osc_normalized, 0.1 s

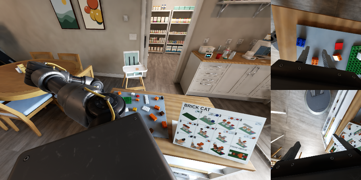R 364 -130 370, 0 0 -100, 0 100 0, 110. L 37 583 75, 0 1 -100, 59 81 1, 44. Base. Head 67 39. Camera 83 79 688, 30 72 -63, 92 -39 0

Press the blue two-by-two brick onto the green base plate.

[0.000, 0.000, 0.000, 0.000, 0.000, 0.000, -1.00, -0.059, -0.081, -0.026, 0.006, 0.000, -0.033, 0.21, 0.000, 0.000, 0.000, 0.000, 0.000]
